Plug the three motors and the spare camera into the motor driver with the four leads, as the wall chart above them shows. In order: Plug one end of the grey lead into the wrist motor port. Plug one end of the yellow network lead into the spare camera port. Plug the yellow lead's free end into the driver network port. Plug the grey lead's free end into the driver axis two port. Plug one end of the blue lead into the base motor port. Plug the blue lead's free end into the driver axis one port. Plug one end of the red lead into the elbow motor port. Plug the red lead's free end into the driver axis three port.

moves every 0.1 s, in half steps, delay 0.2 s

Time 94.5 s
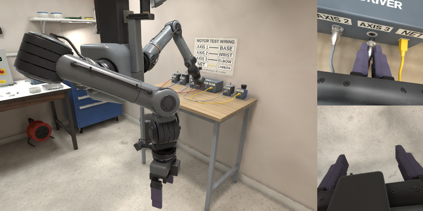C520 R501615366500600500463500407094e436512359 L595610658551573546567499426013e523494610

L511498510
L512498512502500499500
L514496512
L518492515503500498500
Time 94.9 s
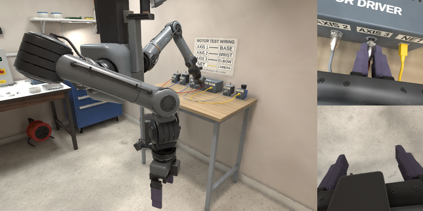C520 R501615366500600500463500407094e436512359 L596610660551573546567499426013e524495611

L520490518
L521490520504500495500e508506498
L519490516
hold
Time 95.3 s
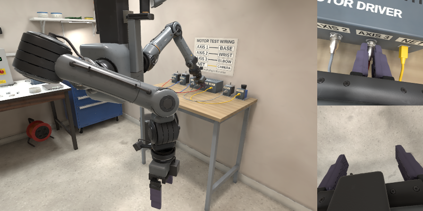C520 R501615366500600500463500407094e436512359 L598610661551573546567500426013e524496611

hold
hold
L510496508504500495511
L504500502504500495517
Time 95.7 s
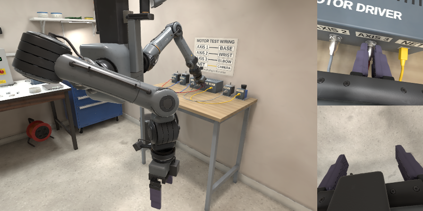C520 R501614366500600500463500407094e436512359 L598610661551573546567500426013e525496610

hold
L501502502
hold
L496500498
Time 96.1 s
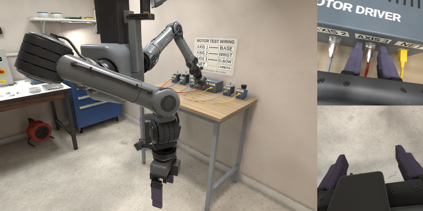C520 R501615366500600500463500407094e436512359 L598610661552571547567500426030e525496611

L497490495
L492478491500500500540
L484468484500500500540
L475460478500500500540
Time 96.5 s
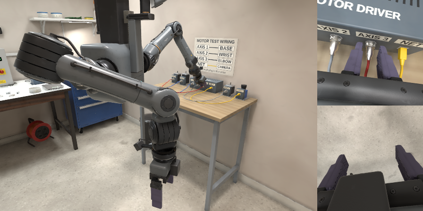C520 R501615366500600500463500407094e436512359 L597608660552571547567500426030e524494610

L465450469500500500540e455450487
L459444462500500500540e433452501
L452446459498500501540e421458508
L452450459498500501540e417466510
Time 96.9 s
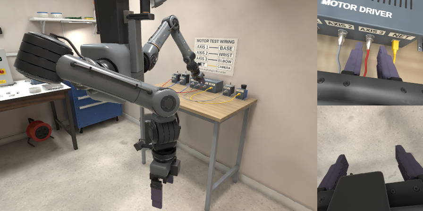C520 R501615366500600500463500407094e436512359 L590597653552571547567500426036e514484607

L459458462500500500540e426476509
L464468468500500500530e439484506
L473476474e454490504
L483484482e468494505
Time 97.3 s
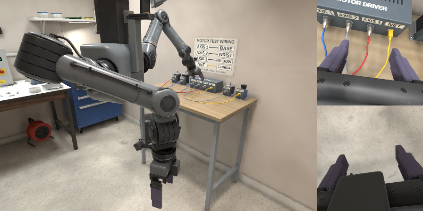C520 R501615366500600500463500407094e436512359 L580588645553571547567499426093e498478609

L492490491e485498502
Le496500500
hold
hold
